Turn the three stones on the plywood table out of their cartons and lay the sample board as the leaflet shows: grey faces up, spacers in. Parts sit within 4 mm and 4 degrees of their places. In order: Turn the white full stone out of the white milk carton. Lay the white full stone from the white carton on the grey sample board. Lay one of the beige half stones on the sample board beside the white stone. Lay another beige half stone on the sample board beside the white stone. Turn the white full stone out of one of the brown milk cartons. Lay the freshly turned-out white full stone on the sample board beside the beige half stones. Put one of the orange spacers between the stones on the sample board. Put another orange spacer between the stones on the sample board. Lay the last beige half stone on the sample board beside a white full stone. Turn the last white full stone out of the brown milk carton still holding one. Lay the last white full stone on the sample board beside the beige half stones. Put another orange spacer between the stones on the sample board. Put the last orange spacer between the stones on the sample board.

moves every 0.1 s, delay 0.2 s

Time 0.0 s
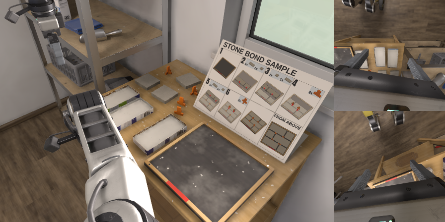C542 R465636340500600500452500588110e491572274 L416604431500600500452500588110e347560415

hold
L498507496499494502500
L496517491496485504500
L493529484493477506500
L489539478492470509500
L485544472491469512500
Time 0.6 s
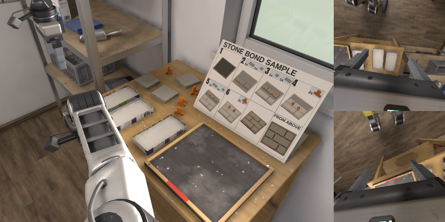C542 R465636340500600500452500588110e491572274 L415609428496600496439501579110e347560415

L483547466491474513500
L483547462491481513500
L484545459490487513500
L494541454486491512500e523506512
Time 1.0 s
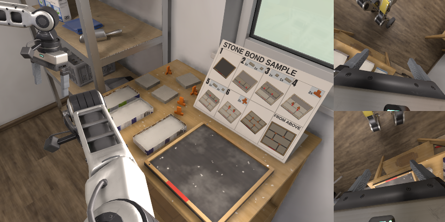C542 R465636340500600500452500588110e491572274 L408632412482595476411494545110e348563417

L509535450481492509500e535510516
L524528450477492505500e543516518
L535522451475492502500
L535516458478493500500e541527515
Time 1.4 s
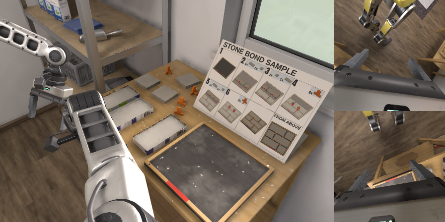C542 R465636340500600500452500588110e491572274 L409646393473584453407490536110e357565422

L529510469482495499500e527528512
L519505482489497499500e514520508
Le505508503
L503499499499499498500
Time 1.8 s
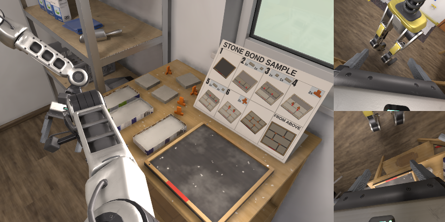C542 R465636340500600500452500588110e491572274 L422653376477565427404498529110e376578429

hold
L500500500
L500500500500500500500 B500500504
B500500516
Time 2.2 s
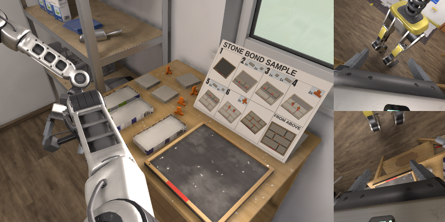C542 R465636340500600500452500588110e491572274 L423653376478564427404500528110e376578429

B500500532
R499500501 L499500501 B500500546
B500500557
B500500564
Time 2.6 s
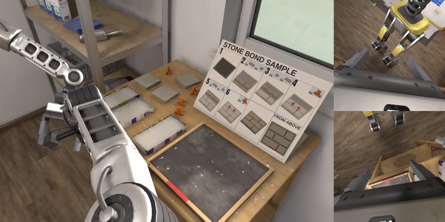C542 R462636345500600500446500584110e493572279 L418653378483564425402500522110e370578428

B500500568
B500500568
B500500565
B500500557
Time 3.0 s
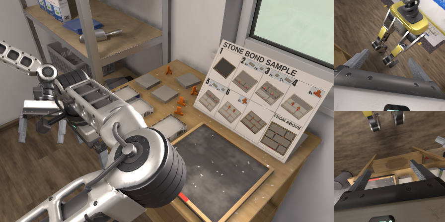C542 R452636359500600500431500572110e495572300 L403653383499564423400500502110e346578423

L500500500 B500500546
B500500532
B500500517
L501500500 B503500505
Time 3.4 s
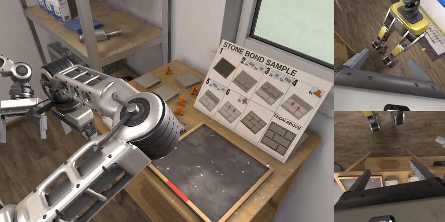C542 R442636369500600500420500560110e494572319 L389653385511564424401500485110e326578413

R501500500 B513500500
B527500499
B540500500
B550500500
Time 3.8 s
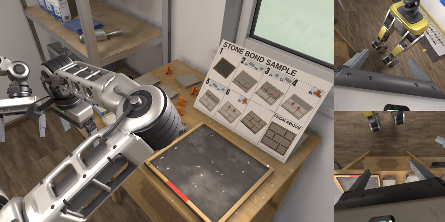C542 R443636373500600500419500558110e495572324 L390653387513565425401500483110e324578413

B557500500
B559500500
B558500500
B554500500
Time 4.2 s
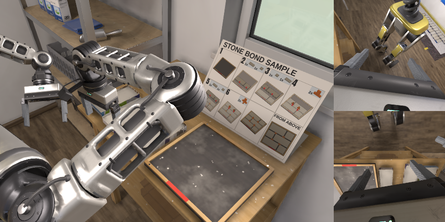C542 R457636392500600500419500558110e508572341 L404653406513564425401500484110e336578430

B546500500
B535500501
B522500500
hold
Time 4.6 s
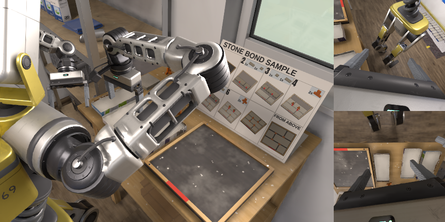C542 R471636412500600500419500558110e524572363 L418653426512564424401500484110e352578453

B500500494
B498500483
B500500470
B500500459
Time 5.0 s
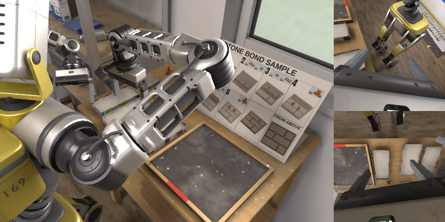C542 R473636412500600500420500560110e525572362 L421653427511564424401500486110e356578456

R501500499 L501500500 B500500450
B500500441
B501500434
L501500500 B500500429
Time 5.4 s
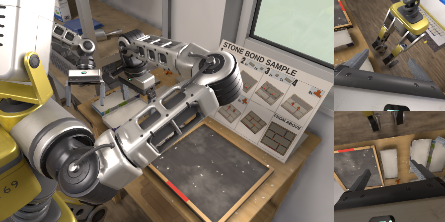C542 R481636404500600500428500570110e526572351 L431653426501564423400500498110e367578462

B500500426
R500500499 B500500425
B500500426
B499500428
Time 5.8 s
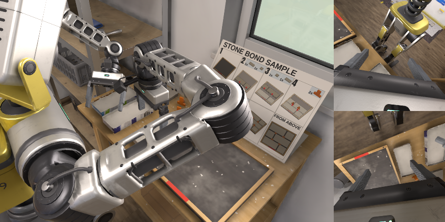C542 R492636389500600500446500584110e525572327 L448653421484564425402500521110e394578470

B499500433
B500500440
B500500449
R500500501 B500500458
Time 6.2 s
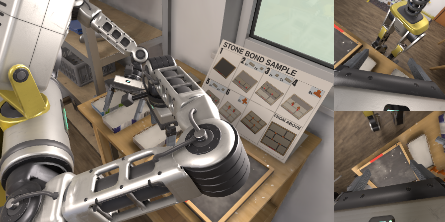C542 R500636369500600500467500594110e515572300 L465653412467564431410500543110e427578472

B500500469
B500500481
R500500501 B500500492
L499500501
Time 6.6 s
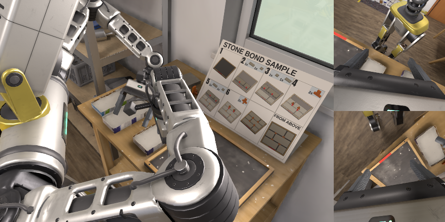C542 R502636361500600500477500597110e510572290 L471653407460564435415500552110e439578470

hold
hold
hold
L494506510504505497492
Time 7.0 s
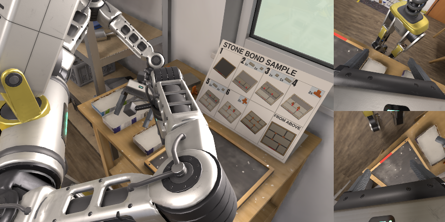C542 R502636361500600500477500597110e510572290 L471653407460564435415500552110e439578470

L488513522508511493500
L486518535510515491500
L488520547510517491500
L497516553506514494500
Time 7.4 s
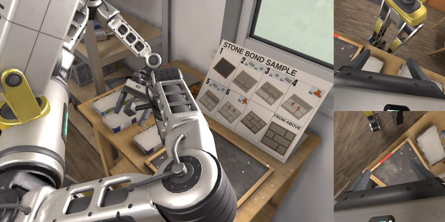C542 R502636361500600500477500597110e510572290 L468657413458572445421501561102e437577471

L505512555503509498500
L506511555500505502500
L504511550499503503500
L502516534499502502500
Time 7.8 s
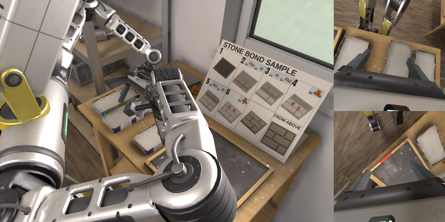C542 R502636361500600500477500597110e510572290 L467664440454578458434501575102e433581473

L501519516500501502500
L501512505
L501504501
hold
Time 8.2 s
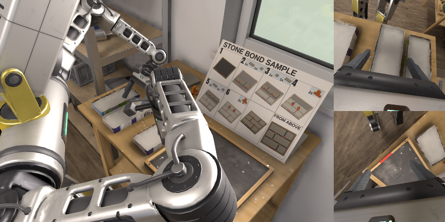C542 R502636361500600500477500597110e510572290 L467670449451576458435500576102e436584473

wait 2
L501503499
L501507499
L501510499
L501511499
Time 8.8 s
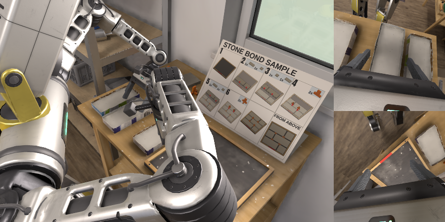C542 R502636361500600500477500597110e510572290 L468671449451576458435500576102e438584473

L500513500
L500513500
L501513500
L501512499
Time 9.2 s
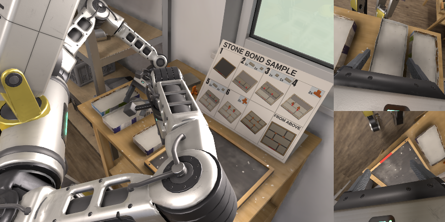C542 R502636361500600500477500597110e510572290 L468676449451576458435500576102e440587473

L500507499
hold
hold
L500500500500500500477
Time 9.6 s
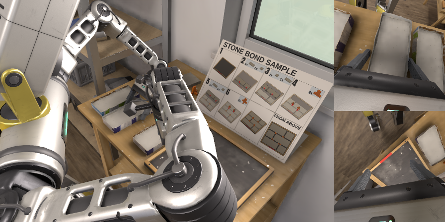C542 R502636361500600500477500597110e510572290 L468680448451576458435500576102e443589472

hold
hold
hold
hold
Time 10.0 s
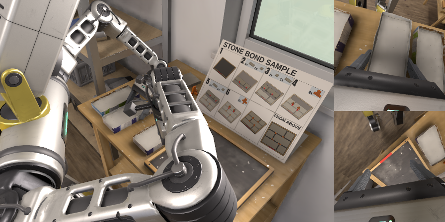C542 R502636361500600500477500597110e510572290 L468680448451576458435500576093e443589472

hold
R507498515510498501460 L500487500
R514495532521495502460 L498474499
R519491541529492502460 L485470492
R521487545535490502475 L471472487500500499500
R520482539537490501500 L473475488502502493500
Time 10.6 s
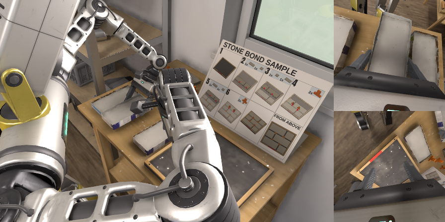C542 R506634371497598521472479594068e511576288 L467673448452577459435500576093e439586473

R517478529536490500500e502535474 L483479491504504487500e443515509
R514475520535490500500 L499482496506506483500e452522506
R513473515534491499500 L513484503507507480500e468522502
R511473511534492500500 L522485507508507479500e476521501
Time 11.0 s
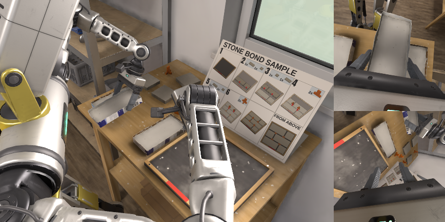C542 R514626386488573567460435564052e514590279 L458664443462586465439506579093e416587477

R507471511534492501500 L526485508508507479500e485504499
R505471510532492502500 L528484509508507478500e489484496
R502475508527493503500 L531482511508507476500e487478494
R500481505521496503500e494541512 L532482511508508475500e487479493
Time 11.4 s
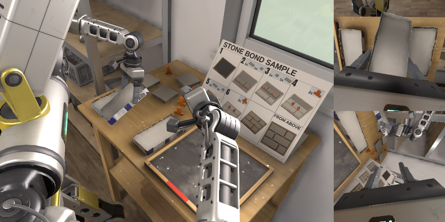C542 R518612392476526593456411513052e513615273 L469657447494598481453514587093e404591476

R498490503512498502500 L532482510508508475500e486482493
R499497501 L531481509508508474500e485485492
L530481508508509474500e485486492
L528482506508510474500
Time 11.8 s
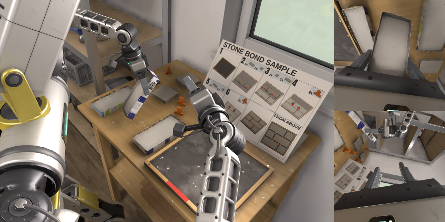C542 R518607393471507596458409494052e511626276 L482650451526596492468517593093e400585474

L526484504507510475500
L524484503506511475500
L521485501506511474500
L519486500506512474500
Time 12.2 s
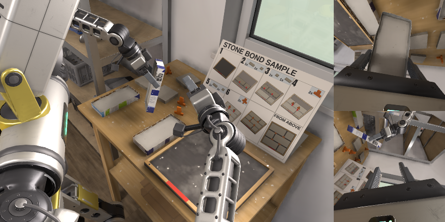C542 R518607393471507596458409494052e511626276 L494643454561579495489514598093e393580471

L517488498505513475500
L514489497505513476500
L512490495505513476500
L510491492504514476500
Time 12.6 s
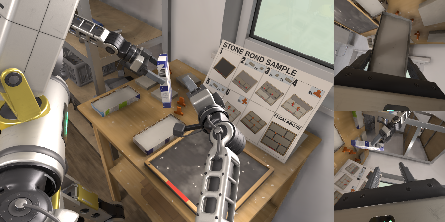C542 R518607393471507596458409494052e511626276 L502638454585551487512505599093e390581470

L507493491504515476500
L505494491504516476500
L502495490503516477500
L500496488503516478500
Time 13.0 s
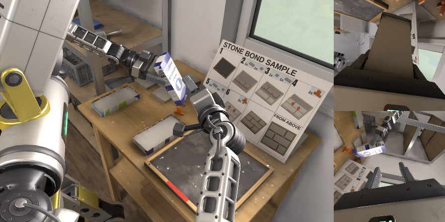C542 R518607393471507596458409494052e511626276 L507634450593515467535487593093e392592473

L499496487504516477500
L497495485504517477500
L496495484504517478500
L495493483505517477500
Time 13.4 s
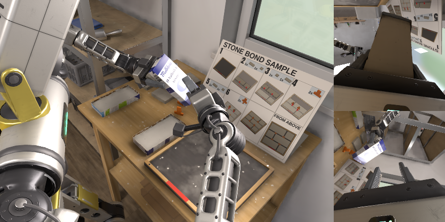C542 R518607393471507596458409494052e511626276 L506633444582487444550467580093e400602476

L493492481505517477500
L491492480505517478500
L490492479506517478500
L489491478506517478500
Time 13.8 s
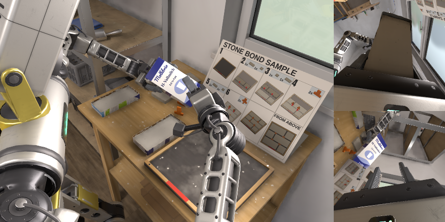C542 R518607393471507596458409494052e511626276 L503631437560470425554446565093e407609478

L489491476506517478500
L488491475507517478500
L486490474508517478500
L485489473508516478500
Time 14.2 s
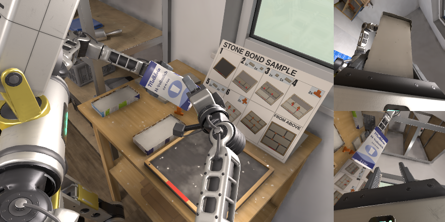C542 R518607393471507596458409494052e511626276 L499628427526465410546423544093e417618477

L484488471508516478500
L484488470508517479500e522500497
L484488470508516479500
L484488470509516479500
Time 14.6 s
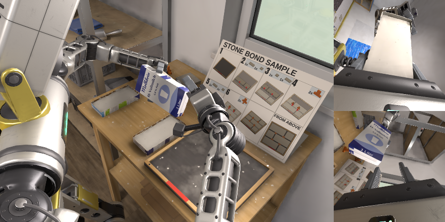C542 R518607393471507596458409494052e511626276 L491623413487477404524405520093e428621475

L485488470509516479500
L487488471509516478500
L490489472509516478500
L494489474509516479500
